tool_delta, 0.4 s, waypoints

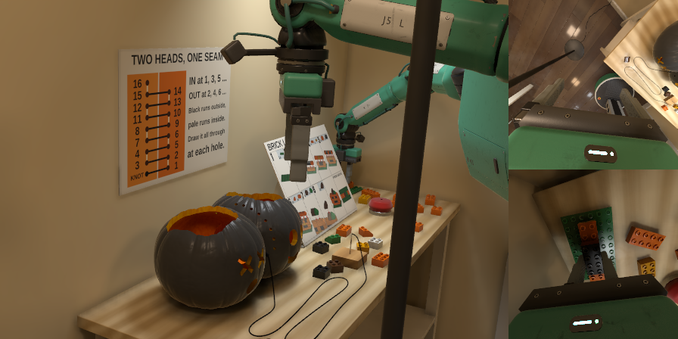R 347 539 2126, 1 100 0, 83 0 -56, 30. L 64 181 802, 0 100 0, -1 0 100, 110. Base. Camera 1345, 1 24 97, 100 -5 0

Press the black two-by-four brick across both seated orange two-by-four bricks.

R498501518500500500490 L500498502 B500500500
